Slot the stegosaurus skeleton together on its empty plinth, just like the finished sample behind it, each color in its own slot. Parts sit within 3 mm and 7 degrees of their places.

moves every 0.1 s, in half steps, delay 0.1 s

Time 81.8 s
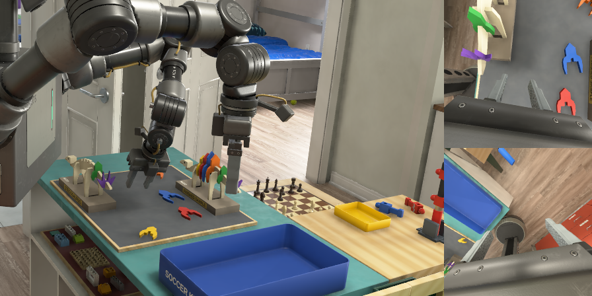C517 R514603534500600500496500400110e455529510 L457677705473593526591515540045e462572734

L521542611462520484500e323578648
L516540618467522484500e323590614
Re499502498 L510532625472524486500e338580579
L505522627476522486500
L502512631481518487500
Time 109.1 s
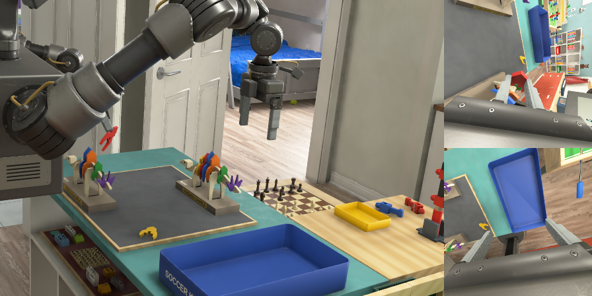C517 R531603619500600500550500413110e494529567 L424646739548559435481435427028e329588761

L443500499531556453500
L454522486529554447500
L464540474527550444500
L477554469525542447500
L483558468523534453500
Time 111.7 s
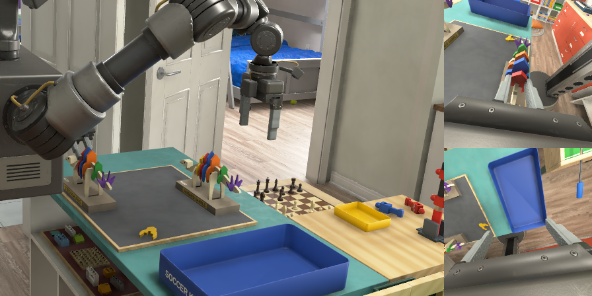C517 R531603619500600500550500413110e494529567 L410667731545554428416499446028e325593760

hold
hold
L500502500500500500515
hold
hold
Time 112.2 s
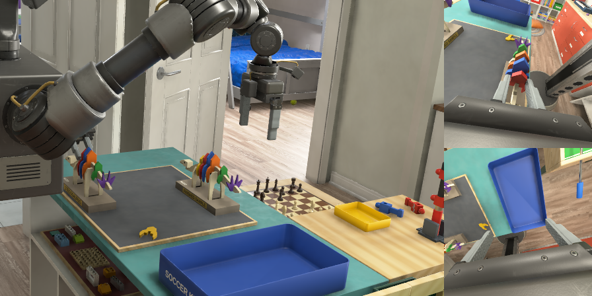C517 R531603619500600500550500413110e494529567 L410667731544554428416499446044e326593760

hold
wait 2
L497492503501500502500
L498482505501500506500
L503460507498496525500
L512442503495490546497
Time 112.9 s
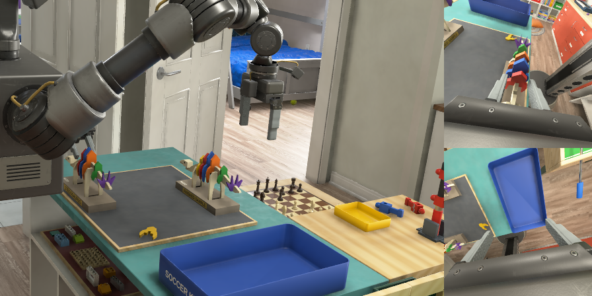C517 R531603619500600500550500413110e494529567 L410665732543556429416496446043e326592760

L528440490496482563500
L546454471498472573500
L561478451500460572500
L572500437504452566500
L579520427504446557500
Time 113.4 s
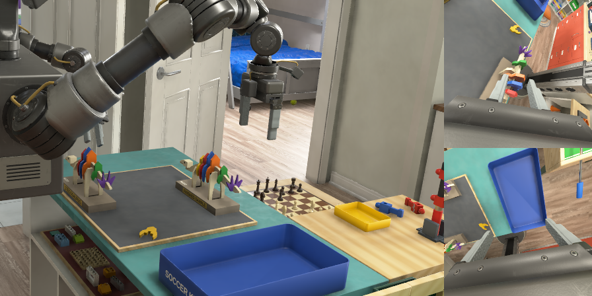C517 R531603619500600500550500413110e494529567 L420654725522573435447453429040e346585765

L582532424505442550500
L580542420505440546500
L580550420504438542500e627508489
L580560420504438542500
L577566422505440541500
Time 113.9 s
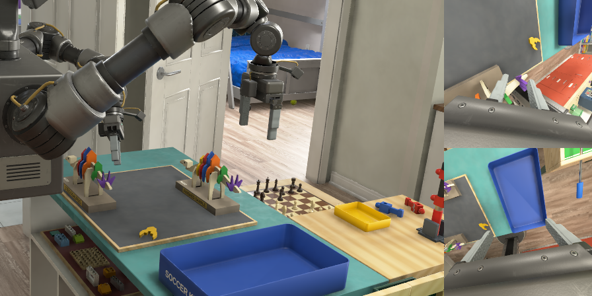C517 R531603619500600500550500413110e494529567 L441664706518584449511447416040e378586763

L573570423505440541500
L570572427506440543500
L567572428509438544500
L561568431511438543500e630532418
L555558436511434543500
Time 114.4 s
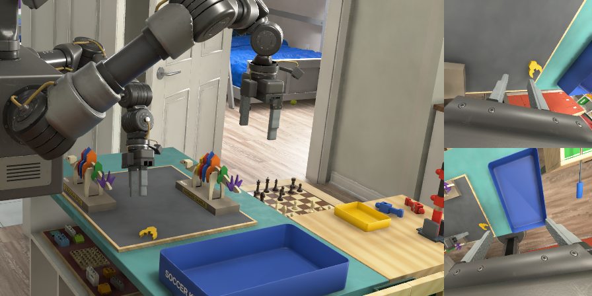C517 R531603619500600500550500413110e494529567 L459682686507592461569467435040e414595747

L545544445511434543500
L529526456508438538500
L518512468507446530500
L509508485504466518500
L503506497
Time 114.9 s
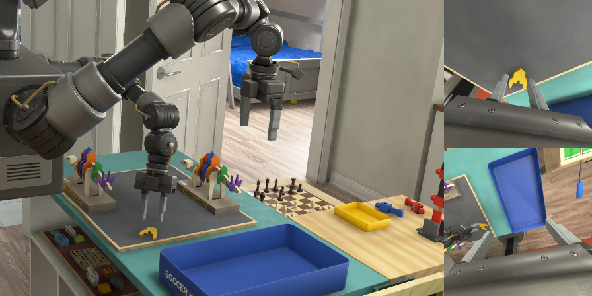C517 R531603619500600500550500413110e494529567 L468691674494595468598499480040e429601732

L498504501
hold
hold
hold
L500514500
L500526500
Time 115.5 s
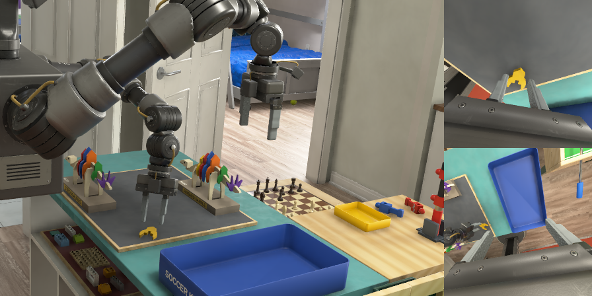C517 R531603619500600500550500413110e494529567 L468692674494595468598500482040e429602732

L500528500
L502520499501500497500
L500512500
hold
hold
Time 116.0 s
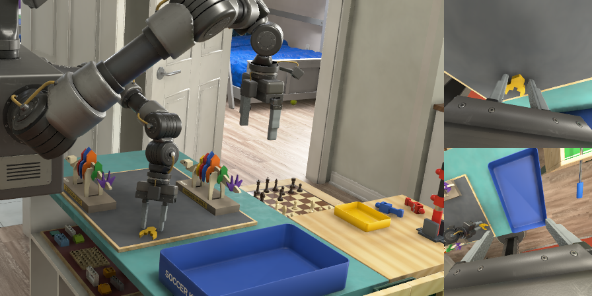C517 R531603619500600500550500413110e494529567 L468697674495595469598500482040e429605732

L500500500500500500474
hold
hold
hold
hold
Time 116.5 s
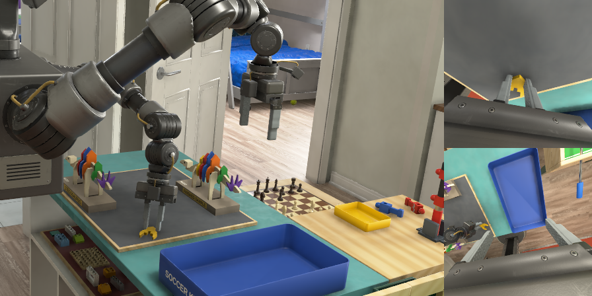C517 R531603619500600500550500413110e494529567 L468697674495595469598500482025e429605732

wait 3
L500492500
L498484505499502498500
L494464525495514489500
L486448548493528479500
L481438570491540469500
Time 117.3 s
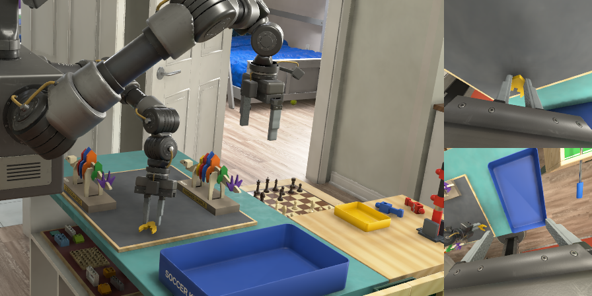C517 R531603619500600500550500413110e494529567 L467691679499594467596492473025e424600738

L475438581489550461500e407448581
L475434586489554457500e395450578
L477430581492556453500
L477424570493554450500
L473420562494554448500
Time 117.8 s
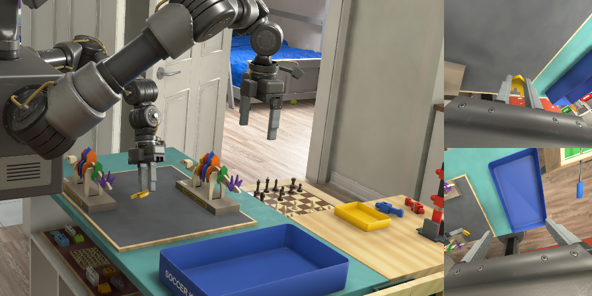C517 R531603619500600500550500413110e494529567 L461673699517588456564457436025e398589757

L461424564497552449500
L447432568499552450500
L437442574500550452500
L430450578501548453500
L423458578502548455500e382494507
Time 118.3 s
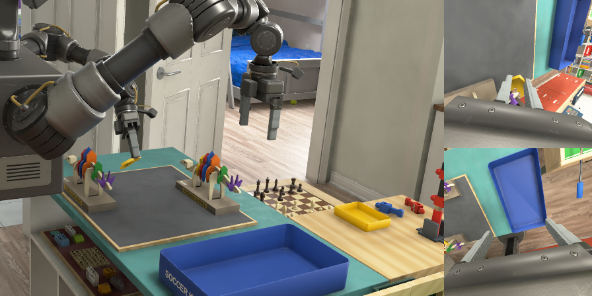C517 R531603619500600500550500413110e494529567 L447656718531577444506440420025e365585765

L422464579503548453500e392498498
L419470578502546451500e400506492
L416478571501544449500e408508491
L416486562501544443500
L418496548501542438500
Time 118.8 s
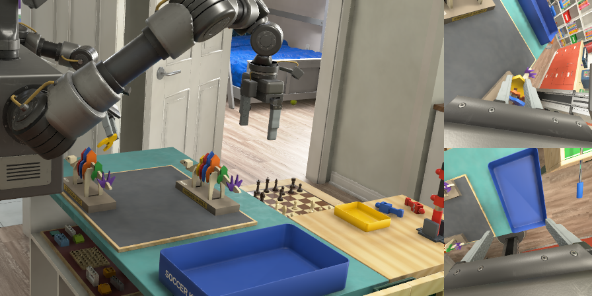C517 R531603619500600500550500413110e494529567 L426649736539562431450452428025e339586764

L420510527500536432500
L427524504499530430500
L438538484501522434500
L454544475501514445500
L472540477501508464500
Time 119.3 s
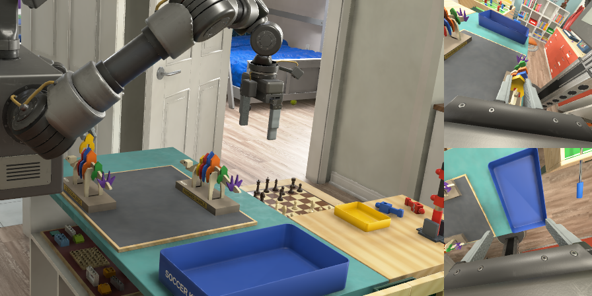C517 R530603619500600500550500413110e494529567 L409656737549537421417492444025e323594759

L486532484500504480500
L497518493
L499510498501500497500
hold
L500502500500500500500
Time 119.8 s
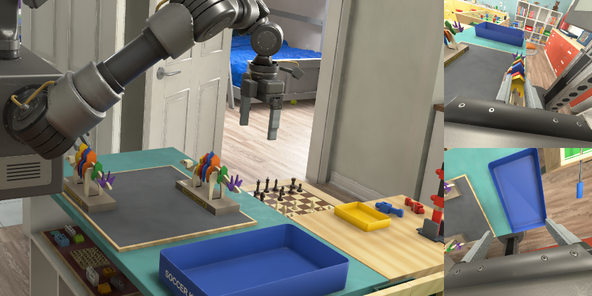C517 R531603619500600500550500413110e494529567 L407660735551532420416500446025e323595759

hold
hold
L500498500
L500500500
L502506499
L502510499
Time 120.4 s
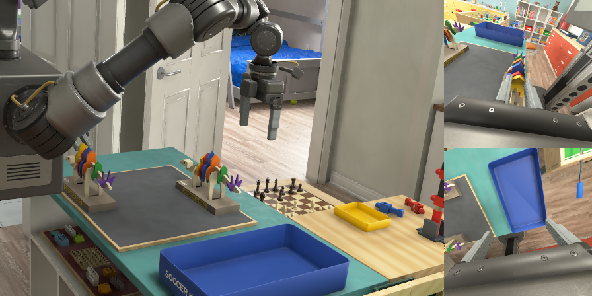C517 R531603619500600500550500413110e494529567 L407661735551532420416500446025e323595759

L502512499
L500512500
L500512500
L500512500
L500512500
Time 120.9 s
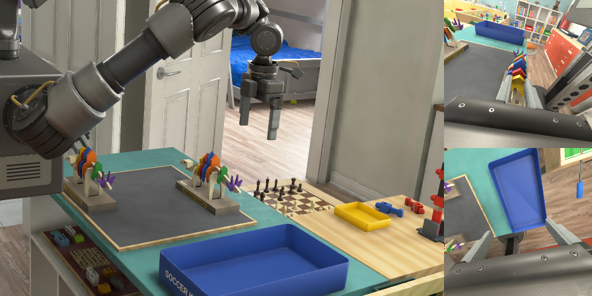C517 R531603619500600500550500413110e494529567 L408664736551532420416500446025e325596760

L500512500
L500512500
L500512500
hold
hold
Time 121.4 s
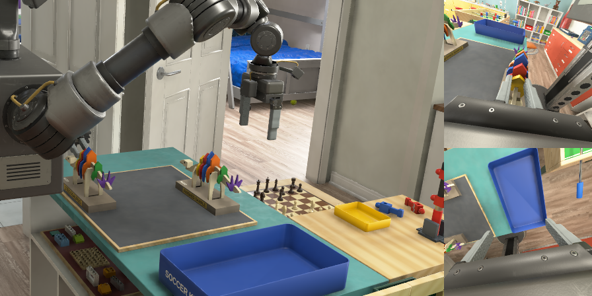C517 R531603619500600500550500413110e494529567 L408667736551532420416500446025e327597760

hold
L499500498500502500515
hold
hold
hold
